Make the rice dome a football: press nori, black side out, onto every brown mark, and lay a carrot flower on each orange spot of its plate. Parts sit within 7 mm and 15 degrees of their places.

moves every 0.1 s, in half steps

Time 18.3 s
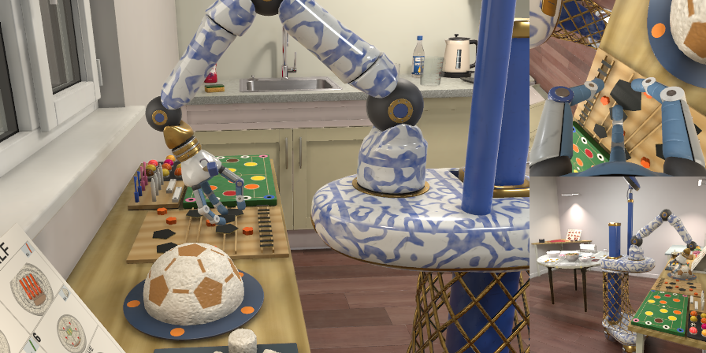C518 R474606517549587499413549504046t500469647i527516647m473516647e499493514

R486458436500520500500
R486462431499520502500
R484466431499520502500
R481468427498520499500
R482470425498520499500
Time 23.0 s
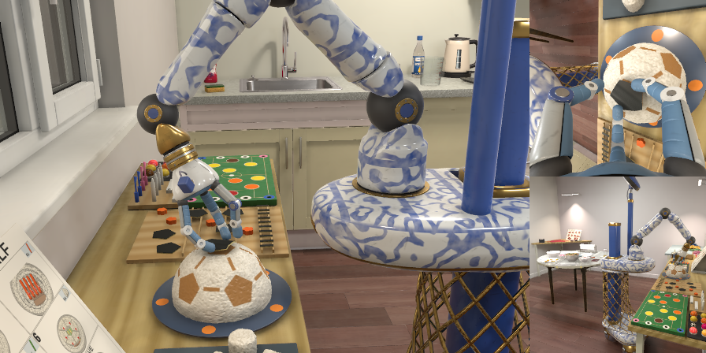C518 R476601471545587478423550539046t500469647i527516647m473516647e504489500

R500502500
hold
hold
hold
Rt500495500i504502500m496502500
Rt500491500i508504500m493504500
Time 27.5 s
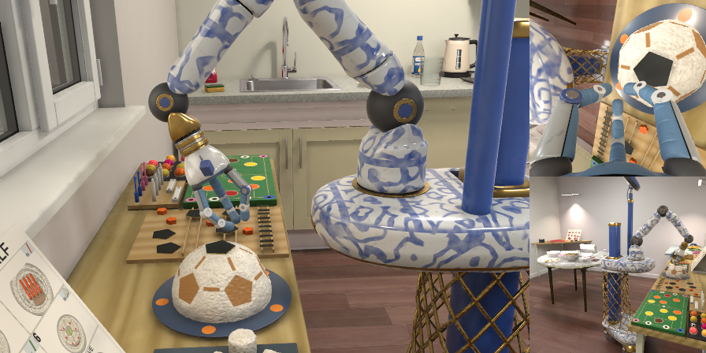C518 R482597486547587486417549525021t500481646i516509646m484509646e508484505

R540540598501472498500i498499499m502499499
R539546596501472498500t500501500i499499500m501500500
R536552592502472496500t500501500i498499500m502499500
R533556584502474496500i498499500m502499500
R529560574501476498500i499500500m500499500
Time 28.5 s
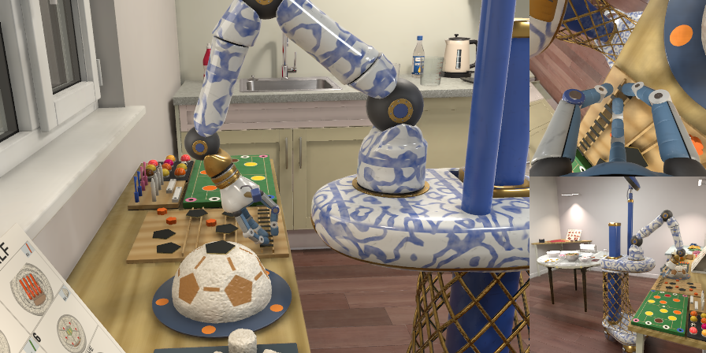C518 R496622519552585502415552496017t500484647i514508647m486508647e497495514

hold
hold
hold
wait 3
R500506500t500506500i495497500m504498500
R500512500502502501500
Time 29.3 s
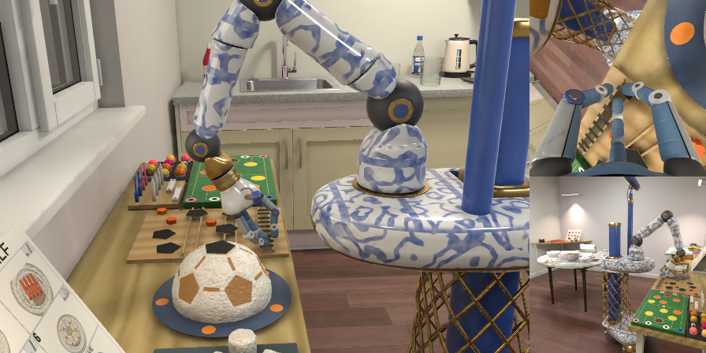C518 R496623519552585502415552496015t500485647i513508647m486508647e496495514

R500510500t500506500i495497500m504497500
Rt500506500i494497500m504497500
R500500500t500506500i495497500m504497500
Ri495497499m505497499
Rt500503499m505497500
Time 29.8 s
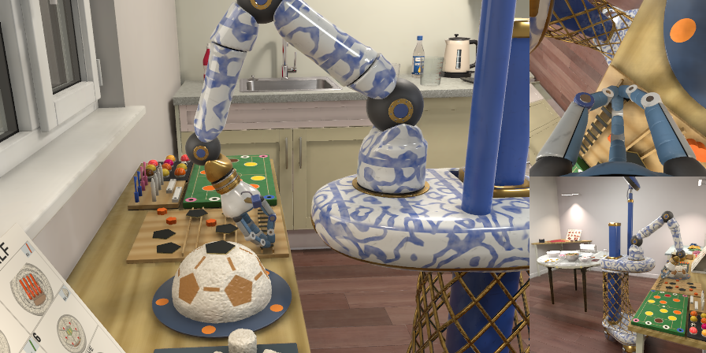C518 R496625519552585503415552497001t500493648i507504648m492504647e496496514

Rt500504498i495497497m504498498
hold
hold
Rt500504498
R500496500
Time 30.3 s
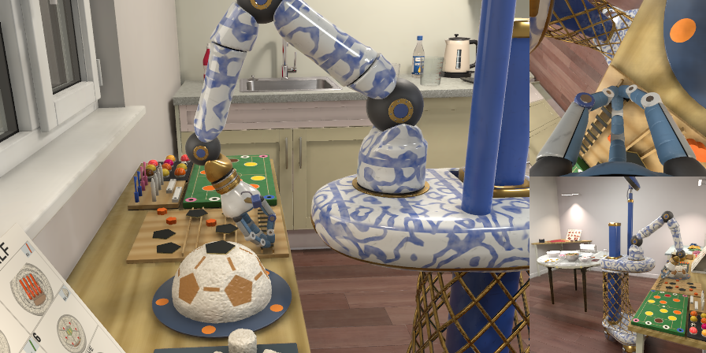C518 R496625519552585503415552497000t500494648i507504648m492504647e496496514

R498486499
R495474496497496501500
R490464489489484504500
R484458483482472505500
R479458479476458509500
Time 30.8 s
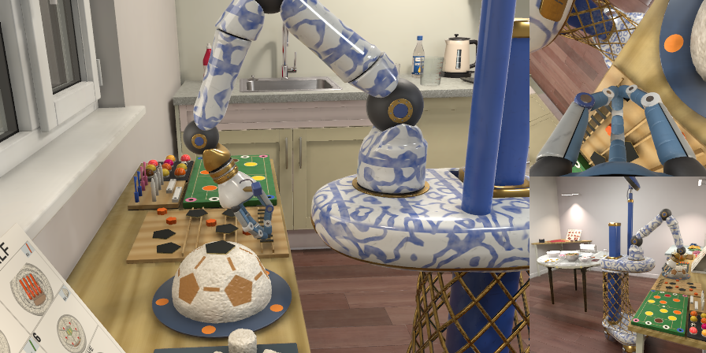C518 R494618517550587502414549485000t500494647i507504648m492504647e500491514

R475464477473448511500
R474468475470440512500
R473470472468438511500
R472472471470436512500
R470474470472436513500
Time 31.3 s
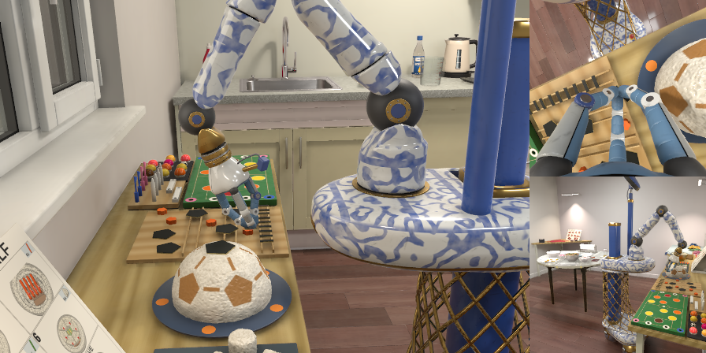C518 R486609511539592502433530432000t500494647i507504648m492504647e507485517

R469474468474434512500
R469476468476434513500
R467478467478434514500
R469480468479434512500
R469480468481432513500
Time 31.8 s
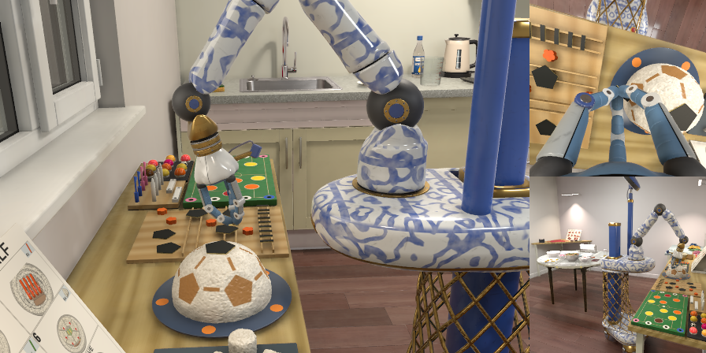C518 R478604502527596502482507402000t500494647i507504648m492504647e511482519

R468482465482432514500
R468482465482432514500
R468484465485432513500
R468486465487432514500
R469488463489432515500
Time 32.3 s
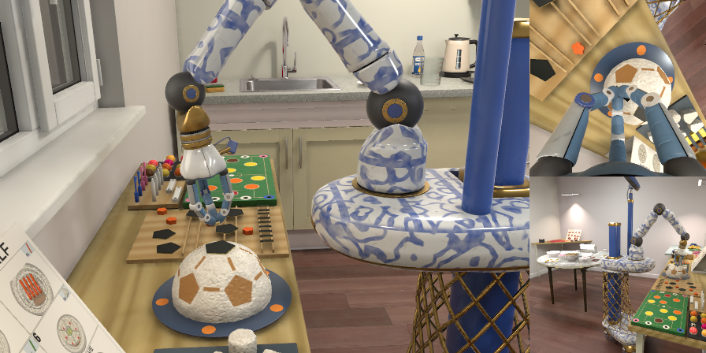C518 R469599493515599501542494410000t500494647i507504648m492504647e512481520

R469490463491432514500
R469494463493434514500
R472500465494440513500
R476506467495448511500
R482514467498462508500
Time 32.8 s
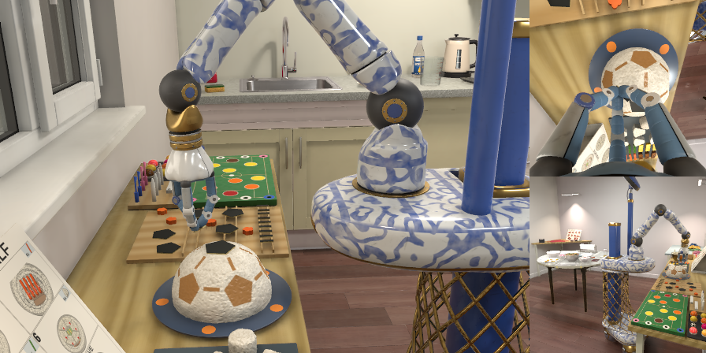C518 R461599484504600500584497447000t500494647i507504648m492504647e509483520

R488522470499474506500
R497524479
R502520490499496502500
R504510497
hold
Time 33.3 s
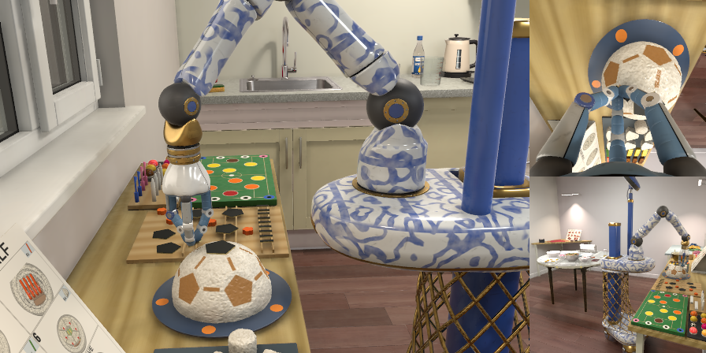C518 R460603479501600500590499457000t500494647i507504648m492504647e506486518

hold
hold
R500500500
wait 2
R502504501
R504508500
R505510498
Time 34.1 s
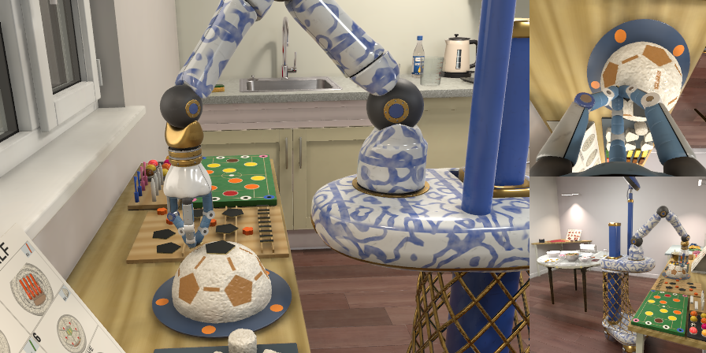C518 R460605479501600500590499457000t500494647i507504648m492504647e505486517

R505508498
R504506497
R503506499
R503504499
hold
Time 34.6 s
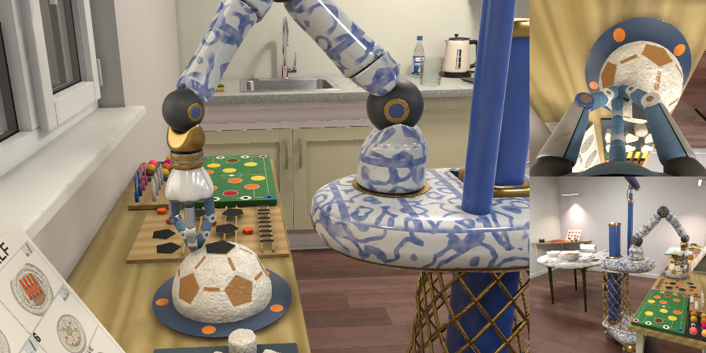C518 R461606479501600500590499457000t500494647i507504648m491504647e505487517

Rt500503498
R500502500
hold
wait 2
R499500502
R497498501
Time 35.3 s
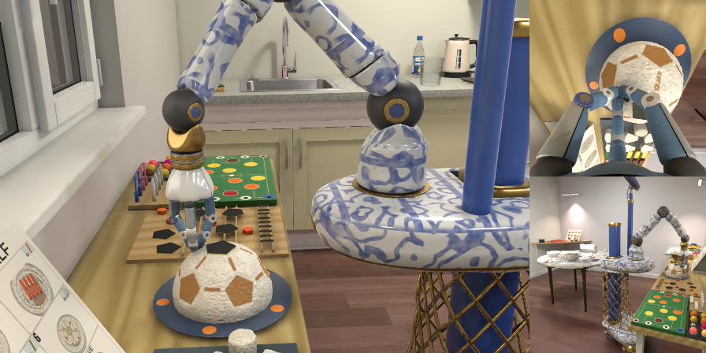C518 R461606478501600500590499457000t500493647i507505648m491505647e505487517

hold
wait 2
Rt500502499i496498498m503498498
Rt500497499i501500498m500500498
Rt500492500i506503499m496503499
Rt500491500i507503499m494504500
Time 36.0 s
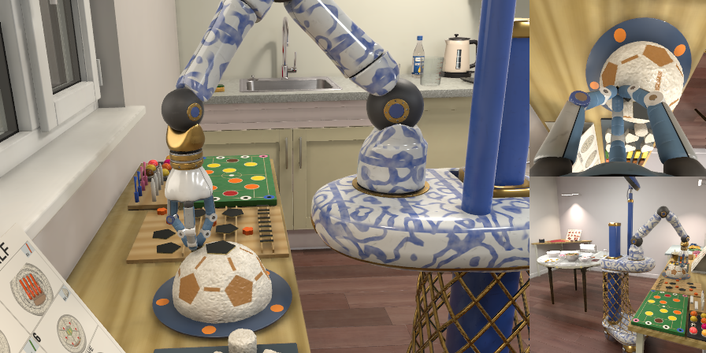C518 R461606479501600500590499457007t500488647i510506646m490506646e505487517

Ri506503500
hold
hold
hold
R499494502
R497484505
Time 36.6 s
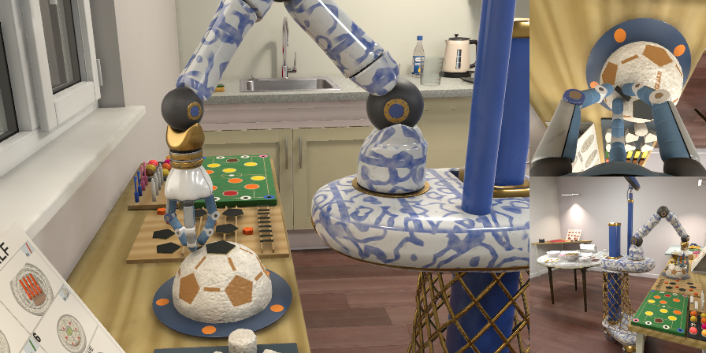C518 R461605479501600500590499457017t500484647i514508646m486508647e505487517

R499474515501508498500
R505472527500518496500
R512476535501530494500
R520486538502544492500
R523494540503556488500
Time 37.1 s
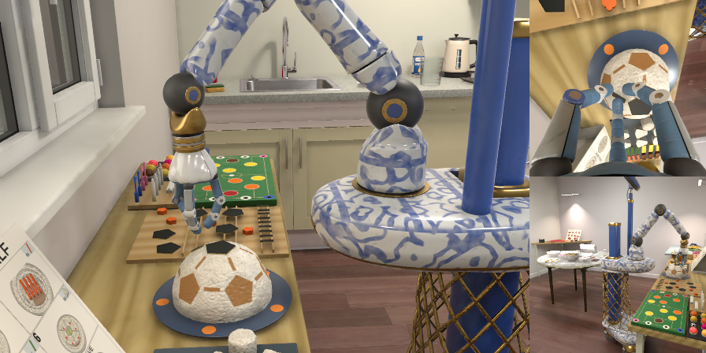C518 R464600486506600500576496435017t500484647i514508646m486508647e510483520

R527498541507564486500
R529502542510568485500
R531506541510568485500
R531508541511568485500
R530510543513568486500
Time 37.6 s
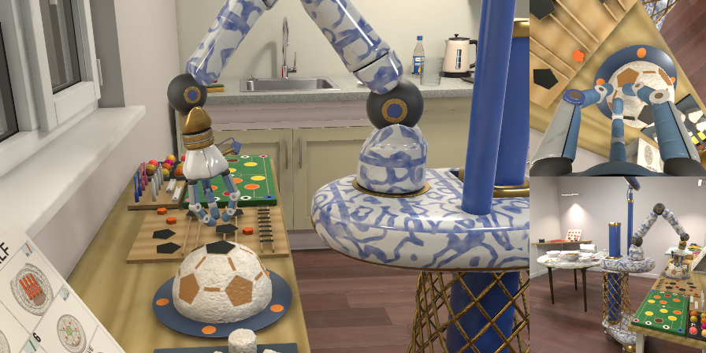C518 R472601497519598501524496403017t500484647i514508646m486508647e512481520

R531512541516568485500
R532512540518568486500
R530514539519568487500
R530516539519566487500
R532518540522566486500
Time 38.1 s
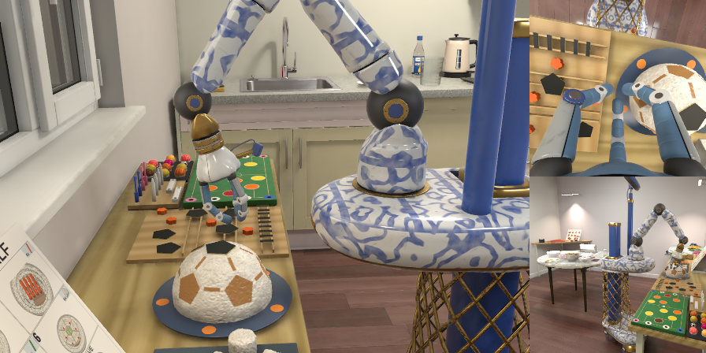C518 R480605508531595501465512407017t500484647i514508646m486508647e511482520

R532518540525566485500
R530520539527566486500
R529522538527564486500
R529524536528564487500
R529526536530562488500
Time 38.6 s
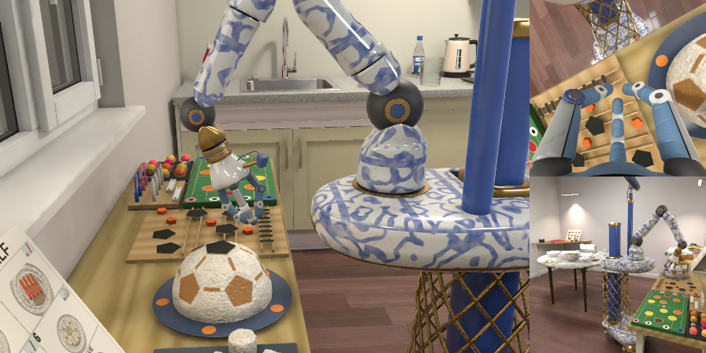C518 R489610518543590502423538448017t500484647i514508646m486508647e507485519

R528528533532560489500
R526530530530556488500
R520534527527548490500
R519540525521536492500
R516540518515522496500
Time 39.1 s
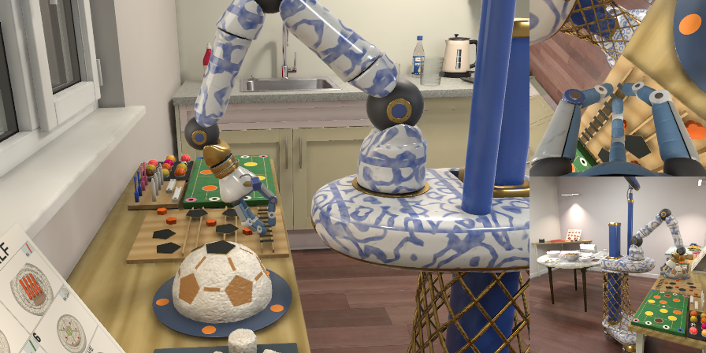C518 R495619525552586502415552494017t500484647i514508646m486508647e500492517

R509532509
R503520504502502501500
hold
hold
R500500500
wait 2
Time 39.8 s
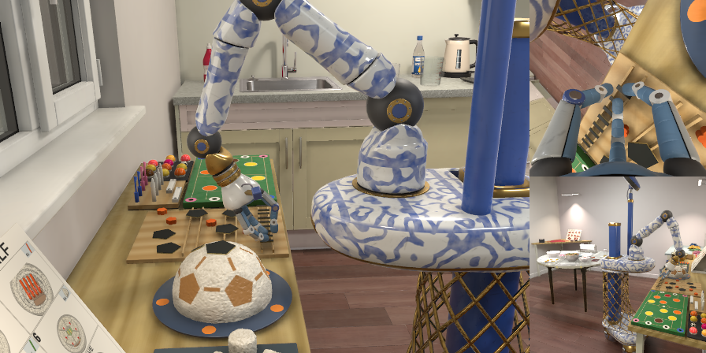C518 R496623526552586503415552496017t500484647i514508646m486508647e497495517

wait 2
R500508500t500506500i496498500m505497500
R501514498500498500500
Rt500506500i496498500m505497500
Rt500506500i496497500m505497500
R502500501t500506500i496497500m505497500
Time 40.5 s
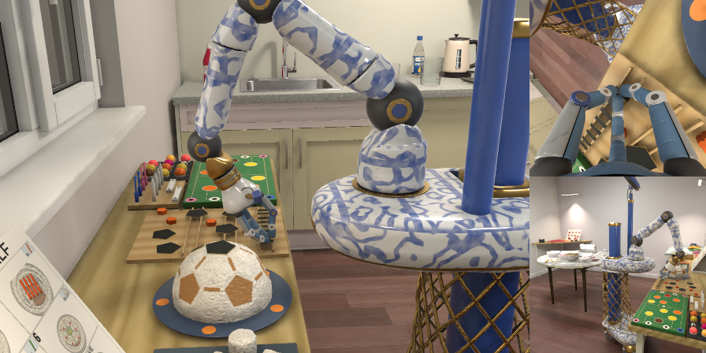C518 R496625525552586503415552496005t500491647i510506647m491505647e496496517

Ri495497500m505497500
Rt500503499i495497500m504497499
Rt500505498i496498498m505497497
hold
hold
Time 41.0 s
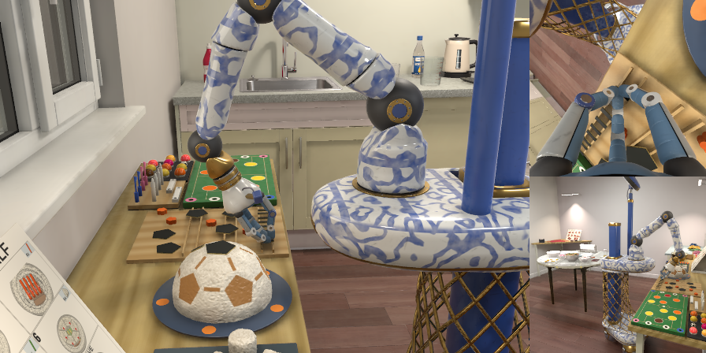C518 R496625526552586503415552496000t500494648i508504648m493504648e496496517

hold
R498488499
R497474496498498499500
R494458488492488503500
R491450482486476511500
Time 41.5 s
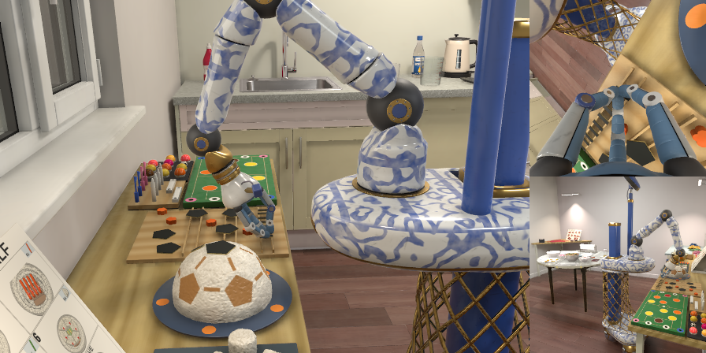C518 R495620525551586503414551492000t500494648i508505647m493505648e499493517

R487444472479462517500
R482444463473450520500
R476446453472442522500
R472450447475438526500
R472454442477436525500
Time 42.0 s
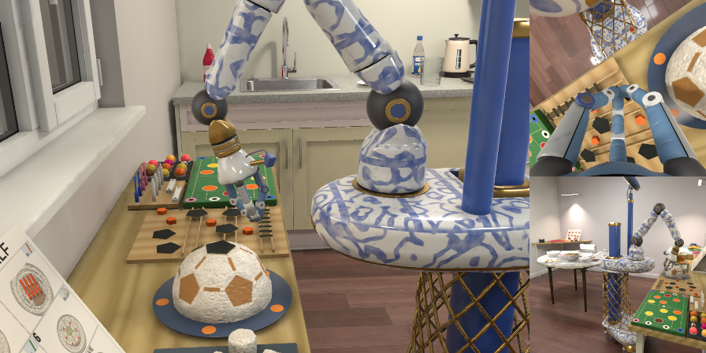C518 R489606514533595502421528445000t500494648i508505647m493505648e514479517

R471460440479434525500
R467466438482434525500
R468472436486434524500
R472482438489438523500
R473494441492444523500
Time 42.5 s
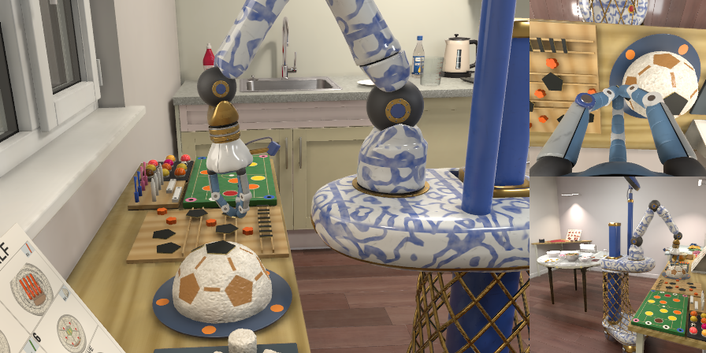C518 R481598498510599501463505407000t500494648i508505647m493505648e524474514

R478510448493458519500
R484522455496470514500
R490526469499484506500t500503498
R495522482
R499514493499500502500
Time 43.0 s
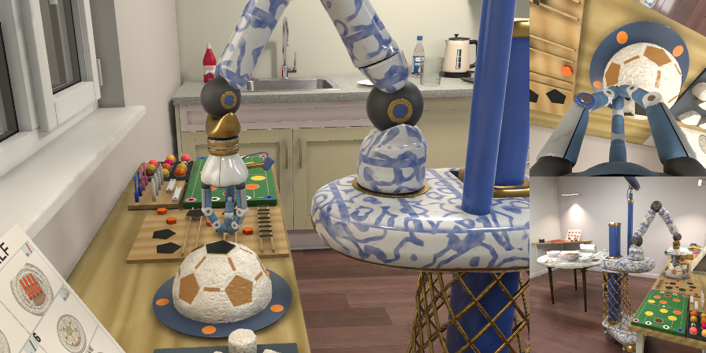C518 R477603488501600500487500401000t500494647i508505647m493505648e520476511

hold
hold
R499498502
hold
hold
R500500500
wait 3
R499504497
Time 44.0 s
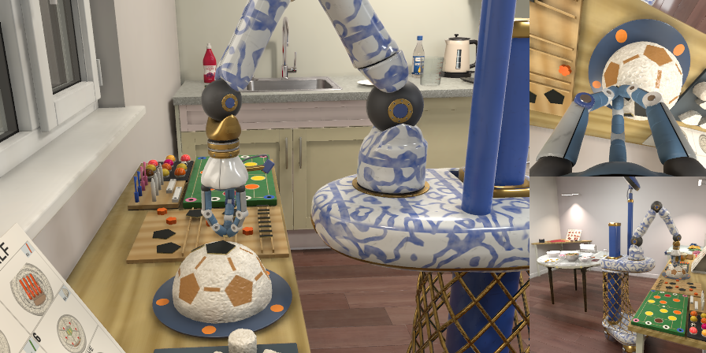C518 R476604488500600499486499401000t500494647i508505647m493505648e520476511

R501508494500498500500
R501508494
R501508494
R500508496
R499506497
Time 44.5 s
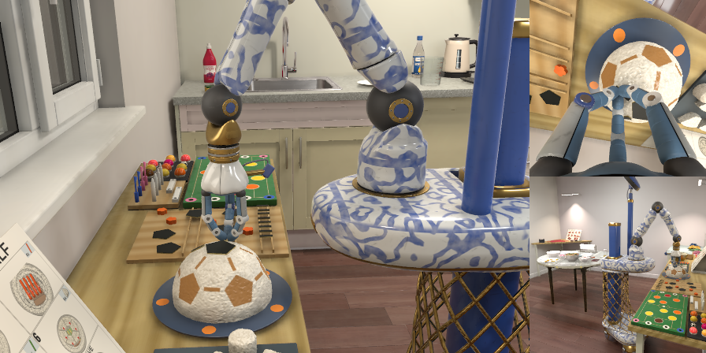C518 R476606486500600499487499401000t500494647i508504647m493504648e518477510

R498502499
R498504499
hold
hold
R500502500
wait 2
R500498504m504498498
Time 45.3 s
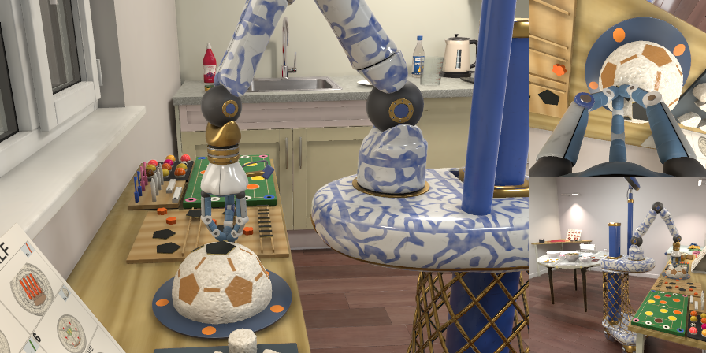C518 R476606486500600499487499401000t500494647i509504647m493505647e518477510

R499496506
R500496504
hold
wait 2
Rt500502499i497498498m503498498
Rt500497499i501500499m499500498
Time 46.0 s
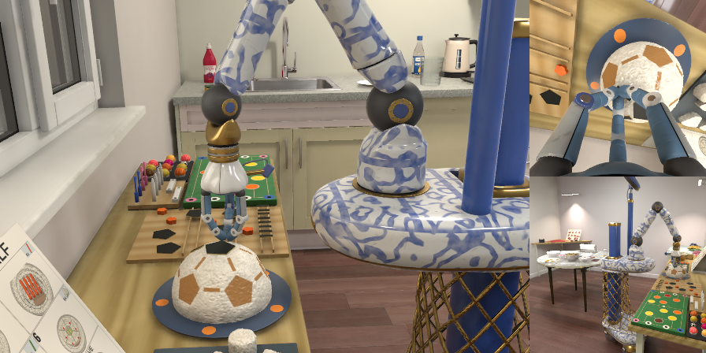C518 R476605487500600499487499401000t500494647i508505647m493505648e518477510

Rt500491499i505503499m494503499
Rt500490500i506503500m493504500
Rt500493500i505503500m494503500
hold
hold
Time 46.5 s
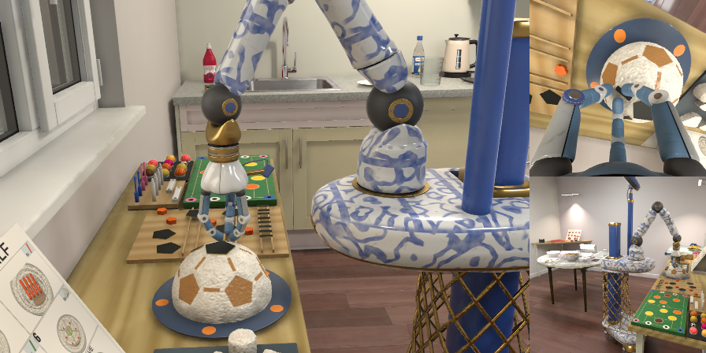C518 R476605487500600499487499401016t500484646i514508646m486508646e518477510

hold
R501494503
R502484510
R506474520502508496500
R511470536502520492500
R517476552502534486500
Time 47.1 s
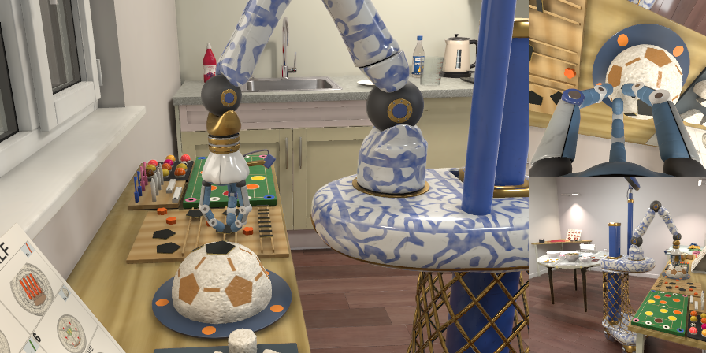C518 R478601491502600500481500402017t500484646i514508646m486508646e522475512

R522488566505548480500
R526502572508560475500
R528512575510566474500
R530522576515566474500
R530528576519566474500
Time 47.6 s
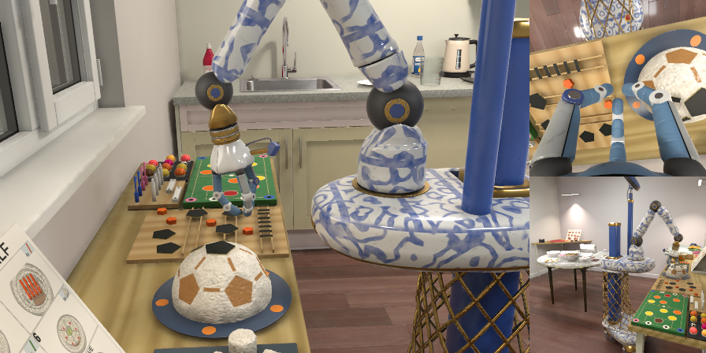C518 R485602509523597500436515425017t500484646i514508646m486508646e520476517

R527534573522566473500
R527538570525564474500
R526544566527560475500
R524548558529556476500
R520552547527548480500
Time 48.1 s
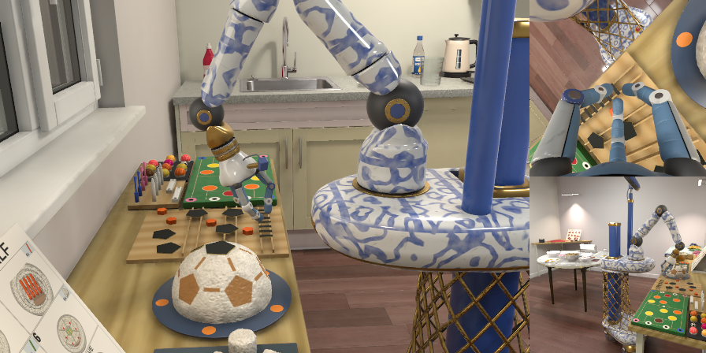C518 R493612527545589502414544476017t500484646i514508646m486508646e506486520

R514554535522534486500
R511548523513520491500
R506536512506508496500
R502522505502502501500
hold
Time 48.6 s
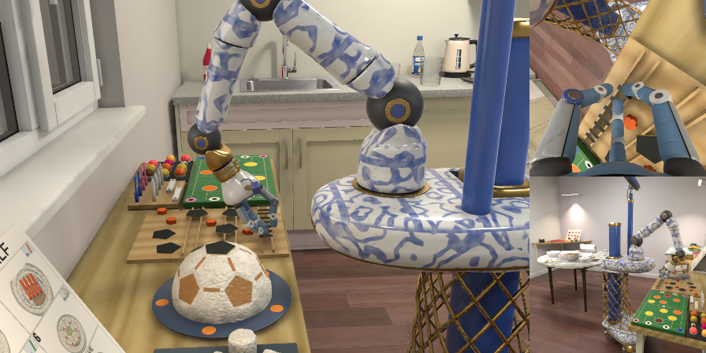C518 R495622532552585503415552496017t500484646i514508646m486508646e497496521

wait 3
R500500500
hold
hold
R500506500t500505500i496498500m504498500
R501512498
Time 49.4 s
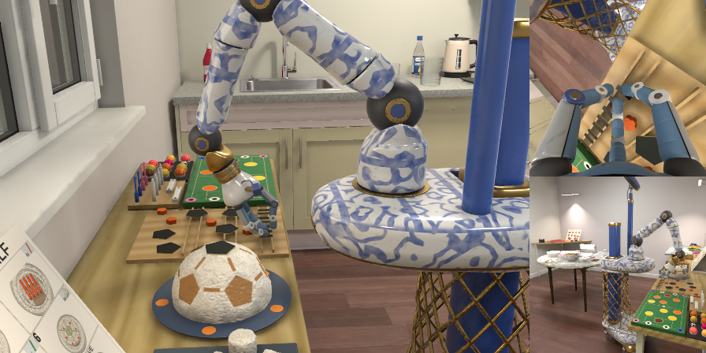C518 R495624532552585503415552496013t500486646i512507646m487508646e496496521

R501510498t500505500i496498500m504498500
R500504500500498500500t500505500i496498500m504498500
Rt500505500i496498500m504498500
Rt500505500i496498500m504497500
Rt500504500i496497500m504497500
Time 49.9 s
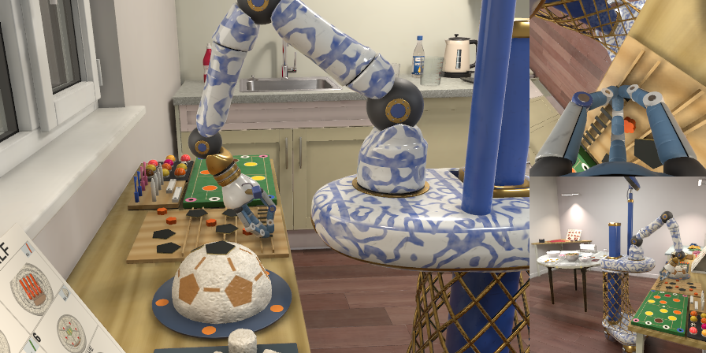C518 R495625532552585503415552495001t500493647i508505647m492505647e496497521

Rt500501499i498499499m502499499
Rt500502499i497498498m503498498
Rt500502498
hold
Rm503499498
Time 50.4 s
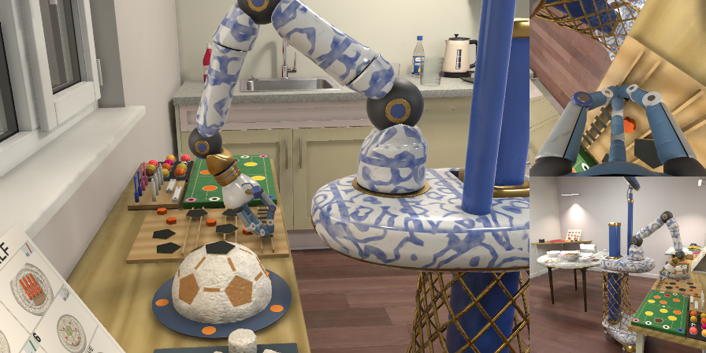C518 R495624532552585503415552495001t500493646i508504647m492504647e496497521

R500498500
R501488498
R501476494
R499462484500500504500
R501452470498498508500
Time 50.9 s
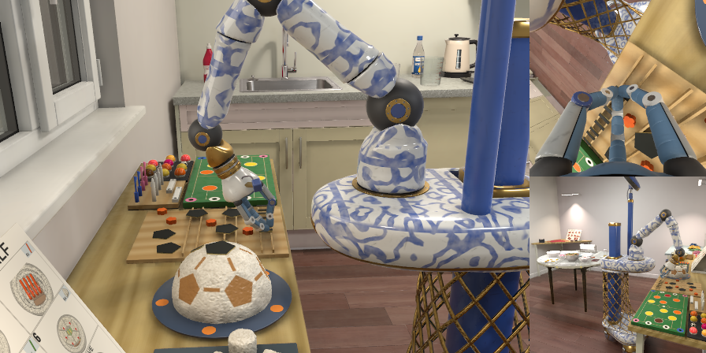C518 R495619530550587503414550495001t500493646i508504647m492504647e499493520

R502444450498496514500
R501442432497496521500
R500444416496496527500
R502448408495494529500
R502452402495494529500
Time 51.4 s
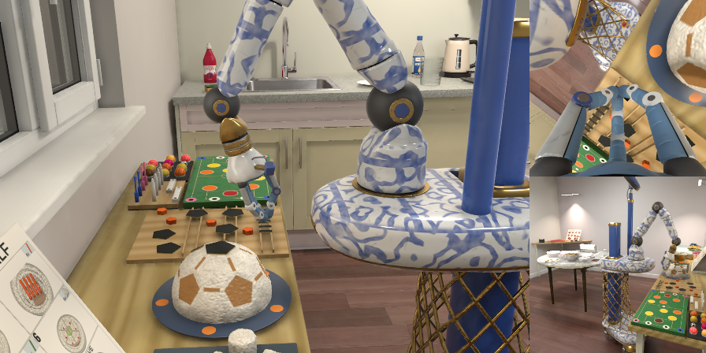C518 R495605510530595503405530490001t500493646i508504647m492504647e517477512

R499458400495494529500
R498466397495494529500
R496474396496494527500
R493484402497494525500
R491496412496494522500
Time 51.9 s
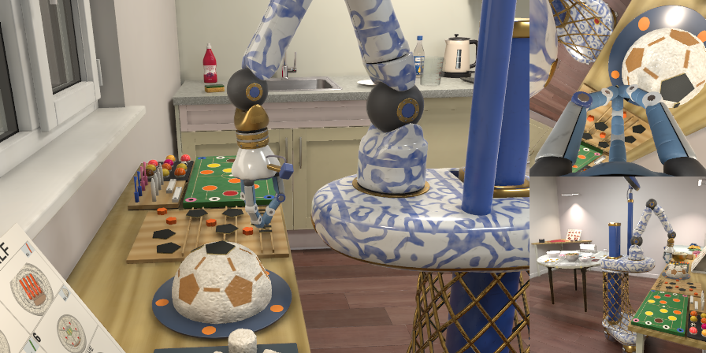C518 R493598484505600502402506484001t500493646i508504647m492504647e533470504

R488510432497496516500
R487522452498498510500
R487526472
R489522486
R495512497
